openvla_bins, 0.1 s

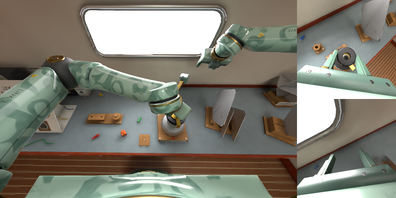R 308 -177 528, 15 7 99, 97 21 -16, 72. L 132 37 423, 46 20 86, 63 61 -48, 53. Base. Head 0 52. Camera 571, 0 -62 -79

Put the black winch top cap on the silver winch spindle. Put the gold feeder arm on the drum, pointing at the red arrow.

128 128 128 128 128 128 167 128 130 130 128 128 128 100 128 128 128 128 128
